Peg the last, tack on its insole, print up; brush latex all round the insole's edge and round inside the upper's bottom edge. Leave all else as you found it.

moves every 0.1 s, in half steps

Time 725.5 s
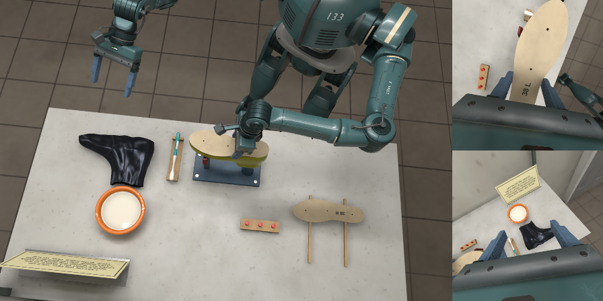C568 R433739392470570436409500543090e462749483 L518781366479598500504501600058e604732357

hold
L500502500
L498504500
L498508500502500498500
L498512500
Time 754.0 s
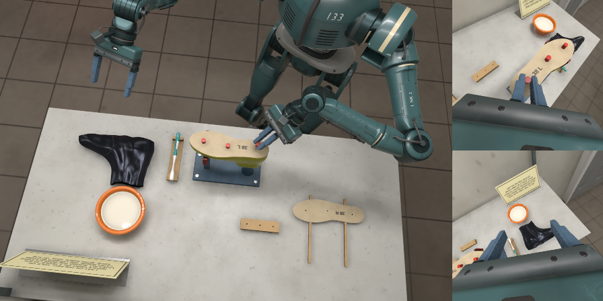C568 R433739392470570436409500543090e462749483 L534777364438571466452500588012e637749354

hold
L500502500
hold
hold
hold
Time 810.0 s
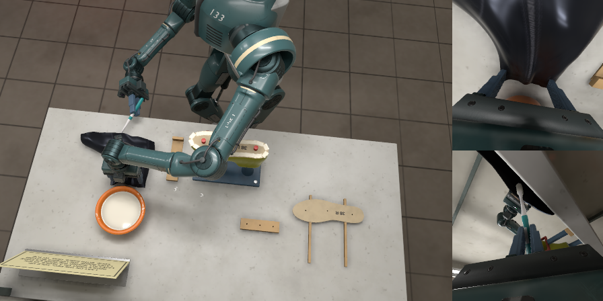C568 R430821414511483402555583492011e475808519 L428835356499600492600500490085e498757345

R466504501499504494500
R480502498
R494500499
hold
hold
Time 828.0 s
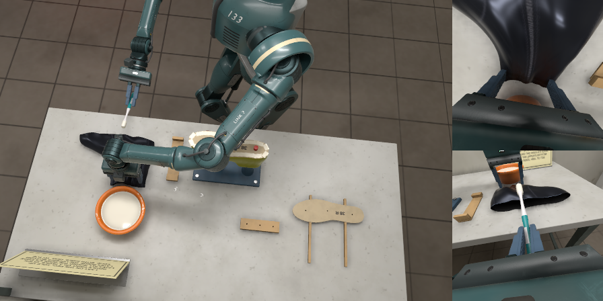C568 R427828425481540410402488515011e457785544 L428834356498600492599501489085e500758351

L502510500
hold
L502510500
hold
hold
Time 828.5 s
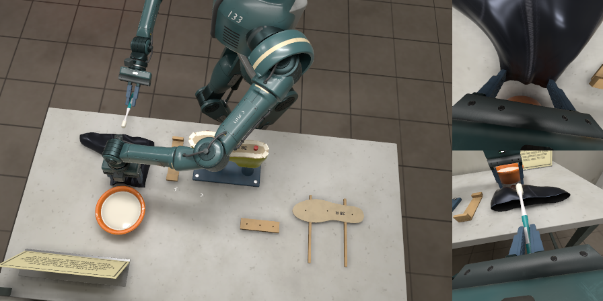C568 R427828425481540410402488515011e457785544 L428834356498600492599501489085e500758351

R506502501509498487500
R512502501519498472500
R516502501528496460500
R520502504532496451500
R522500506533496449500
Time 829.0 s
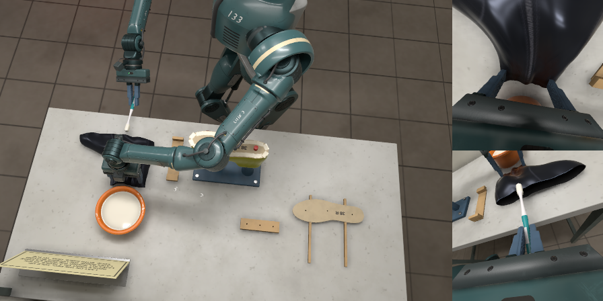C568 R431828426501562421403519513011e449779541 L428834356498600492599501489085e500758351

R524500504533494449500
R522498500529494446500
R523498492523496446500
R520500480513500449500
R517500467502504450500
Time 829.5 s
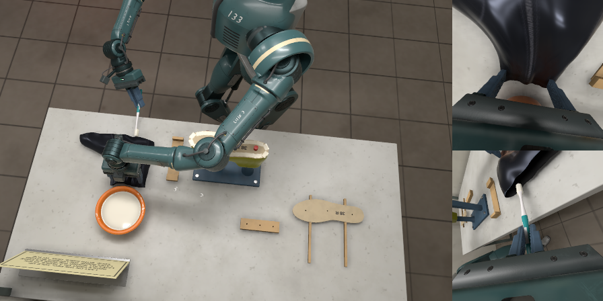C568 R437828424537567435422560517011e443777530 L428834356498600492599501489085e500758351

R519500468496504457500
R524502474497502468500
R528502482498500478500
R529502487499498486500
R525500490499500484500
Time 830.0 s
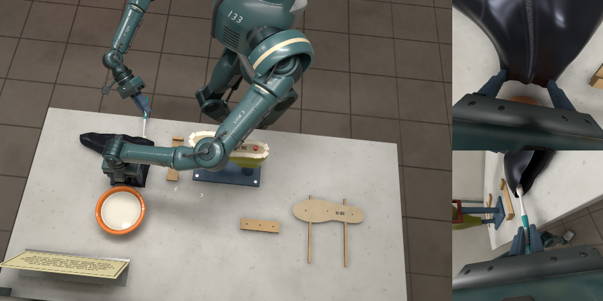C568 R444828418552554434440578516011e445782522 L428834356498600492599501489085e500758351

R525500492500500482500
R521500494499498492500
R515502493499496506500
R508504497501494530500
R502506498502492550500
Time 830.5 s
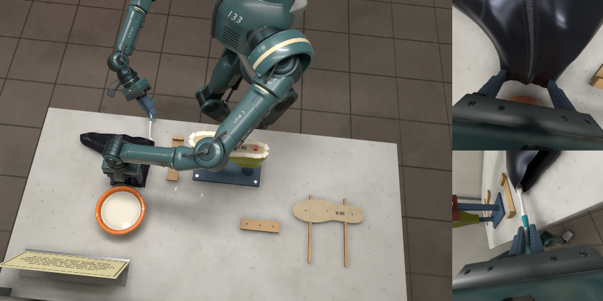C568 R448829417549559436432572515011e445782522 L428834356498600492599501489085e500758351

R498506500501490560500
R494506499503490562500
R494506501503492560500
R492504503503492560500
R488504503503490560500
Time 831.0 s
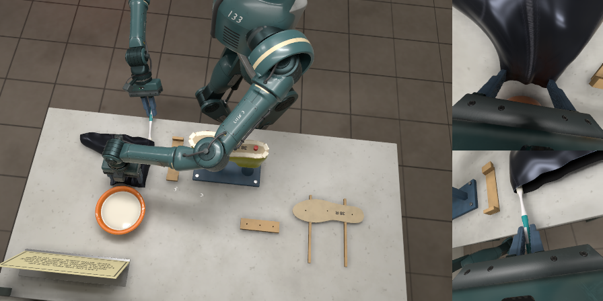C568 R447830417513579440403522508011e441776525 L428834356498600492599501489085e500758351

R482504502503492558500
R482502502503494553500
R484500503502496540500
R478500504502500522500
R471504507503504508500
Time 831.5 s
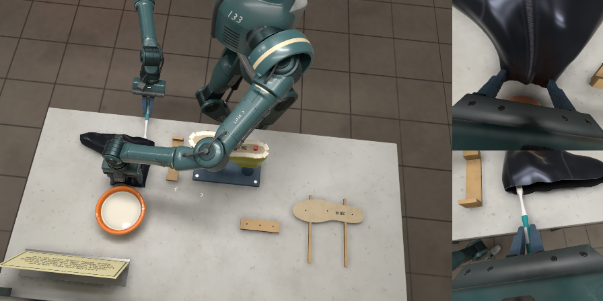C568 R441831418486580442401486505011e442777525 L428834356498600492599501489085e500758351

R467502507
R469502505502504500500
R470502503502506500500
R472502504
R482500502502502500500
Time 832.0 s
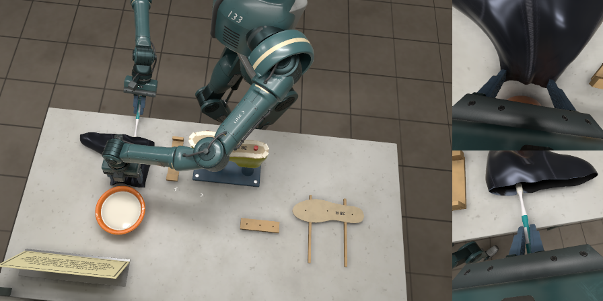C568 R434831420483580443401485509011e441776526 L428834356498600492599501489085e500758351

hold
R498502498
hold
R498502500
R488502501502502498500
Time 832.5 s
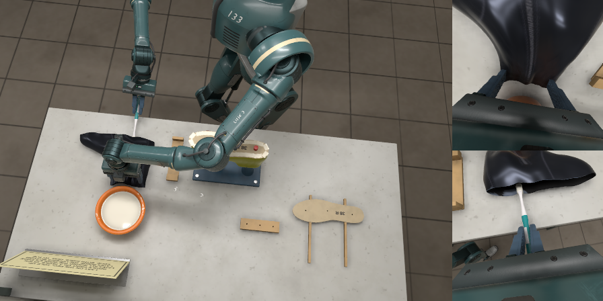C568 R433831420483581443401485509011e441775525 L428834356498600492599501489085e500758351

R474504504502504498500
R470504503502504498500
R470502503502506500500
R470500503
R468500501500504500500e492488497
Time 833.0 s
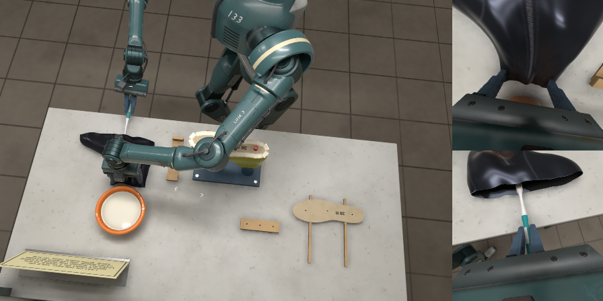C568 R425831421481581445402486513011e440774525 L428834356498600492599501489085e500758351

R468502501500504500500
R470502501502504500500
R472500502502504500500
R470500503502506500500
R470502501
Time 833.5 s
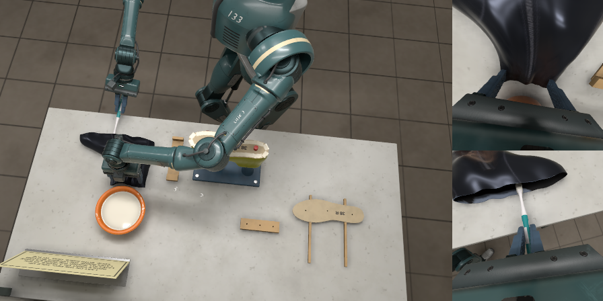C568 R416831421479582446403486517011e438772524 L428834356498600492599501489085e500758351

R468502501502504498500
R470500501502506498500
R470500501
R470502501502504500500
R470502503502504500500
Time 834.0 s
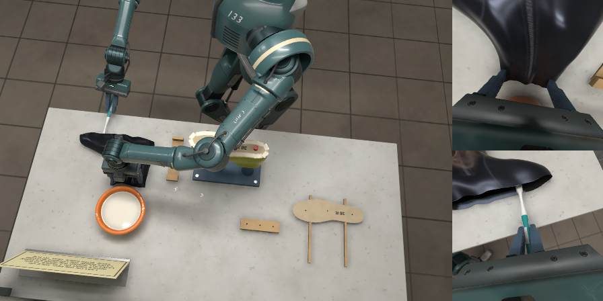C568 R408831422477582448403486521011e437771522 L428834356498600492599501489085e500758351

R470502503500504500500
R468502501500506500500
R470502499
R470500499500504500500
R470498499500504500500
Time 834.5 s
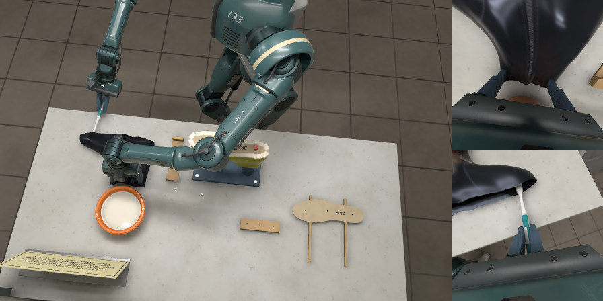C568 R400831422475582448404487525011e436770520 L428834356498600492599501489085e500758351

R468496497502504500500
R468494497500504500500
R472496500500504500500
R488498501
R504498500
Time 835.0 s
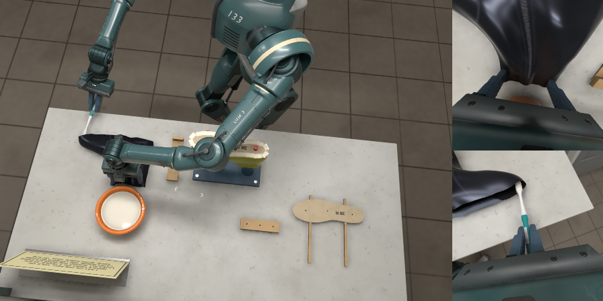C568 R394830422474582449405487527011e435769518 L428834356498600492599501489085e500758351

R516500501500500500500 L502506500
R522500502500498500500
R525500508500496500500
R525498516500496500500
R522498522500496500500
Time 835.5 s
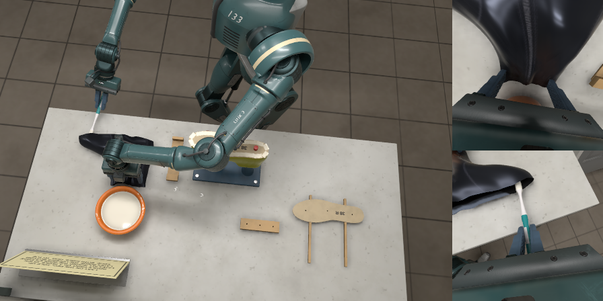C568 R400830424475582449404486525011e436769522 L428834356498600492599501489085e500758351

R522496526
R524496528496498500500e505492539
R524498524490496501500
R531500509475494506500
R543502494459492508500
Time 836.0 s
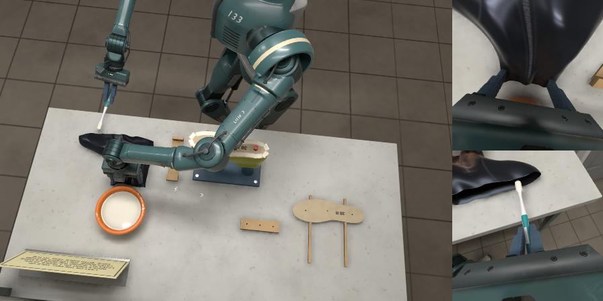C568 R408829429475573437404487523011e439769533 L428834356498600492599501489085e500758351

R548500484449490510500
R548498482447490509500
R541498486455492508500
R531500491465494507500
R514500495482498504500
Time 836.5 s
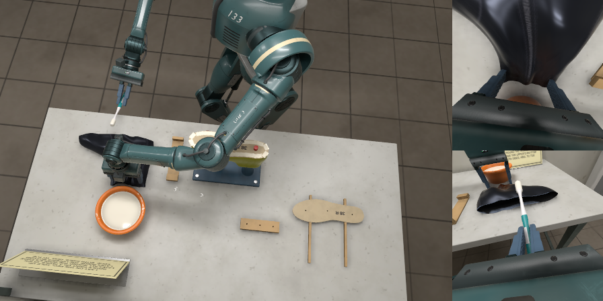C568 R419829426476541412403488521011e451780543 L428834356498600492599501489085e500758351

hold
R500500498
hold
hold
hold
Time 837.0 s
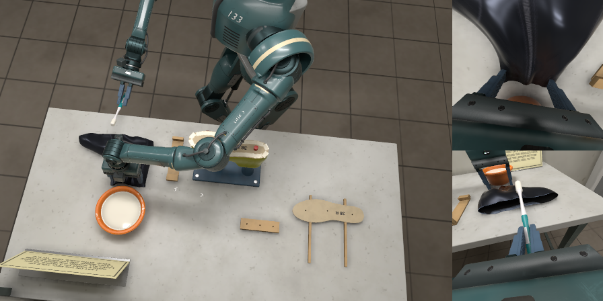C568 R419828426476540412403488521011e453781543 L428834356498600492599501489085e500758351

hold
R498502498
hold
hold
hold
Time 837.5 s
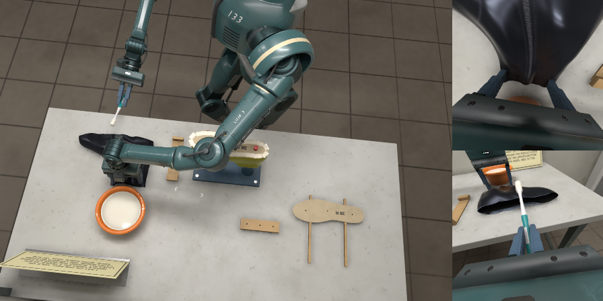C568 R418829426476540412403488521011e452781542 L428834356498600492599501489085e500758351

R500486500 L502494500
R500466500 L502480500
R498442498 L502456500
R498422498 L500436500
R498410500 L500424500
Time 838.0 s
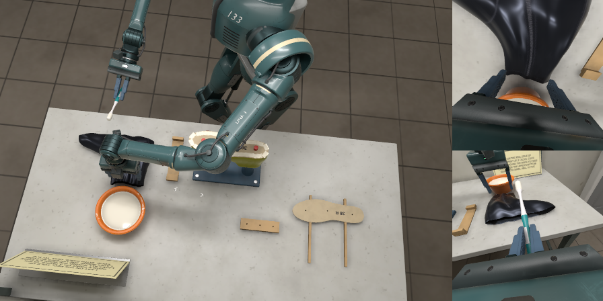C568 R418814426476540412403488521011e451778545 L429823356498600492599501489085e501754349

R500406500 L500424500
R500408500 L500440500
R498416500 L500462500
R498436498 L500480498
R500460500
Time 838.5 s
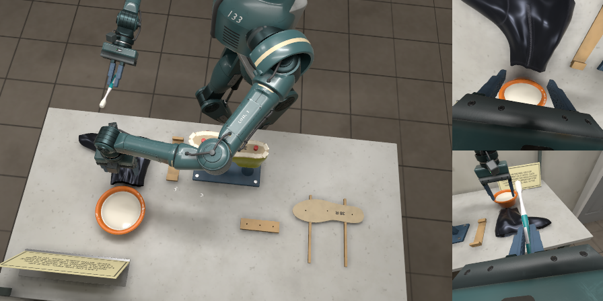C568 R418793426476541412403488521011e447770548 L429811356498600492599501489085e502748346

R500478500498500500500
hold
L500500502498500500500
hold
hold
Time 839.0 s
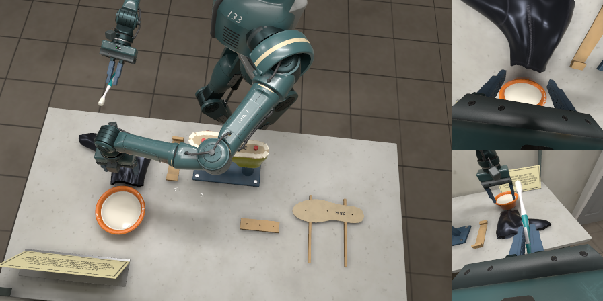C568 R418791426476540412403488521011e446769549 L429811357499600491599501489085e502747346

hold
hold
hold
hold
hold
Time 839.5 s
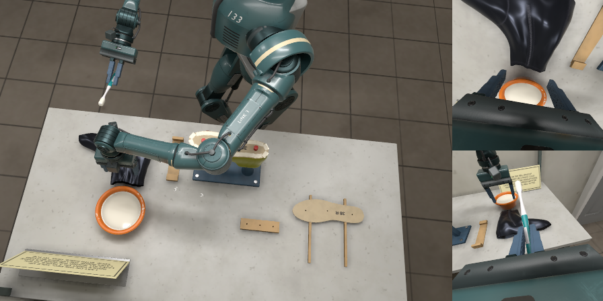C568 R418791426476540412403488521011e447769549 L429811357499600491599501489085e502747346

B500500504
B500500514
L500502498 B500500527
B500500541
B500500553
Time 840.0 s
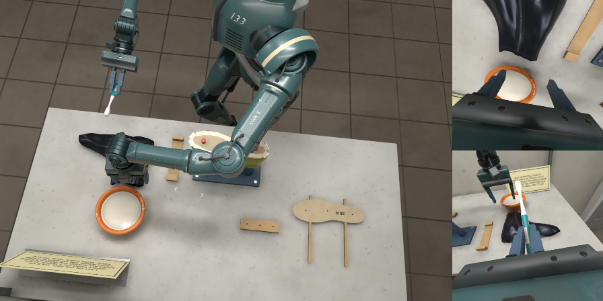C568 R423791414485540410401488511011e440769541 L440812346499600491600500499085e511747344

L500500500 B500500562
B500500568
B500500571
B500500571
B500500569
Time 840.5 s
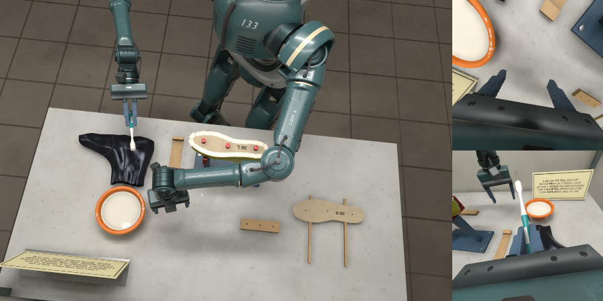C568 R440791386509540409402488485011e424769513 L474812324502600491597501525085e543747341

B500500562
B500500553
B500500542
B500500529
B500500514
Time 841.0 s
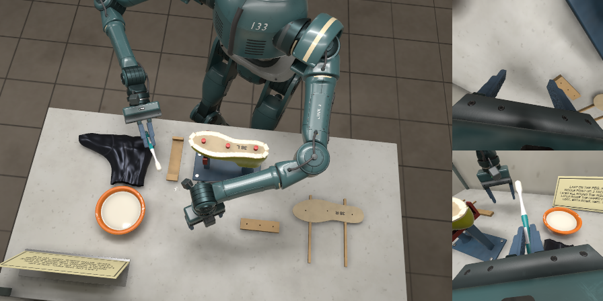C568 R454791370524540412406488469011e416769491 L498812316503600492591501541085e566747344

hold
hold
R500502500 L500502500 B500500500
R500512500e500512500 L500512500e500512500
R500528500e500528500 L500528500e500528500
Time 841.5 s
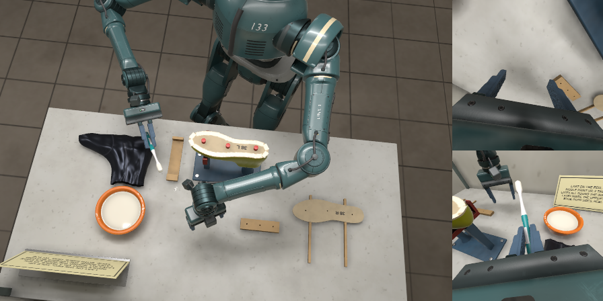C568 R454793371524540412406488469011e416770491 L498814316503600492591501541085e566748344

R500540500e500540500 L500542500e500540500
R500544500e500544500 L500544500e500544500
R500538500e500542500 L500538500e502542500
R500524500e500528500 L500524500e502528500
hold
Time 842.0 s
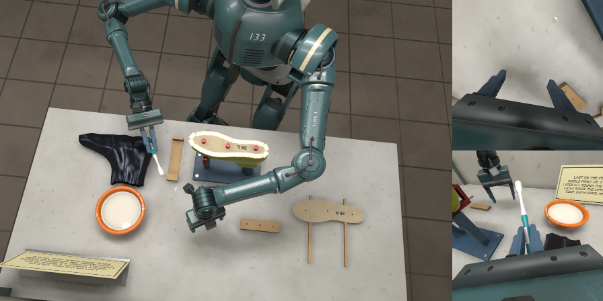C568 R454802371524540412406488469011e416781491 L498823316503600492591500541085e566759344

hold
hold
hold
hold
R491502489506504501500
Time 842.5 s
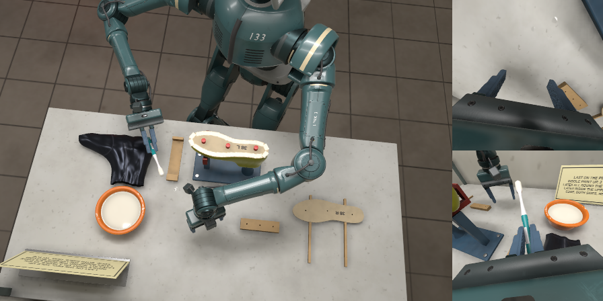C568 R454803370524541412406488469011e416781491 L498823316503600492591501541085e567759344

R478502474514508501500
R462502456526512502500
R448504447536516503500
R447504445542518504500
R448504447544520506500
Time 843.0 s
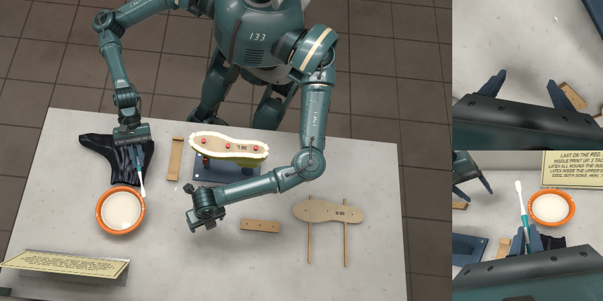C568 R442803357511566426402494480011e415776473 L498823316503600492591500541085e566759344

R454504454544520506500e509456402
R457502462544518506500
R462500473543518508500
R468498479543518510500
R473494486543520510500
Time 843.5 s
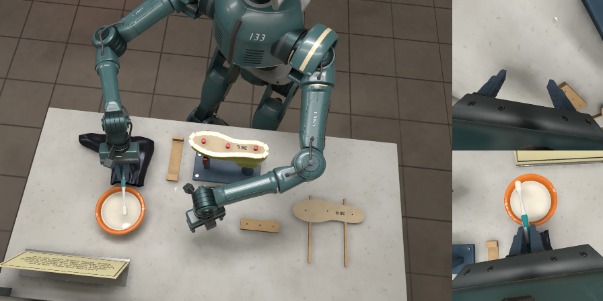C568 R432804349495591459400492494011e421764448 L498823316503600492591501541085e566759344

R478494494541520510500
R484502499535518509500
R488512501528514506500
R494528503516508503500
R498542502
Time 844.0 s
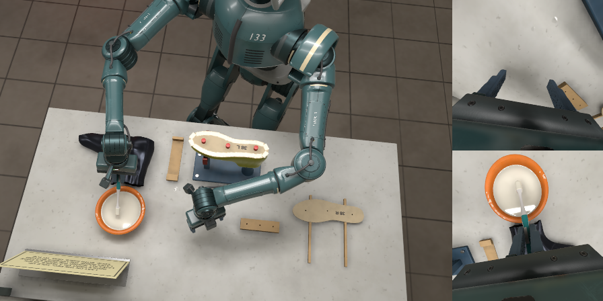C568 R428807348486598484401487504011e431757432 L498823316503600492591501541085e566759344

R498550502
R500546500
R502534500
R500520498
R500510500
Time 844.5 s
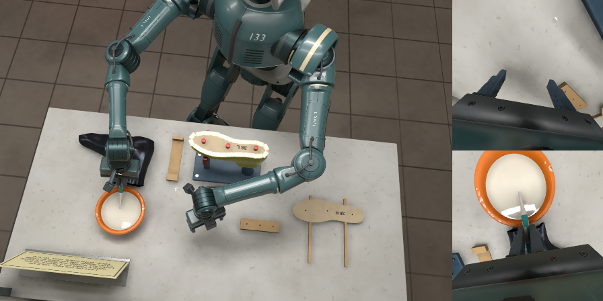C568 R428817348486598484401487504011e433762432 L498823316503600492591501541085e567759344

hold
hold
R498490500 L500486500
R498478500 L500470500
R500462500 L500450500
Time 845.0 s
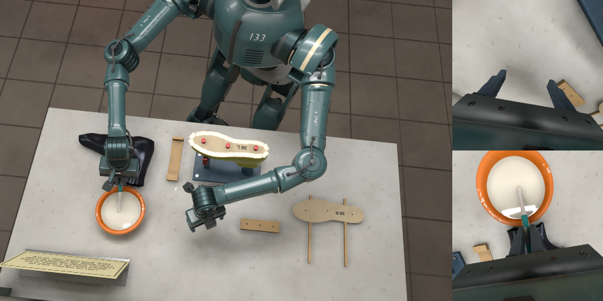C568 R428814348486598484401487504011e432761433 L498818316503600492591501541085e567758344

R500448500 L502440500
R500436500 L500446500
R500434500502502500500 L500462500
R500446500 L500482500
R500460498500500500500
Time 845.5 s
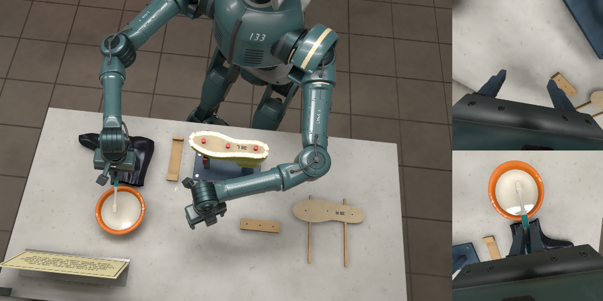C568 R428798349486598485401486505011e431753432 L498808316503600492591501541085e568753343

R500480498 L500500500
R500494500
hold
hold
hold
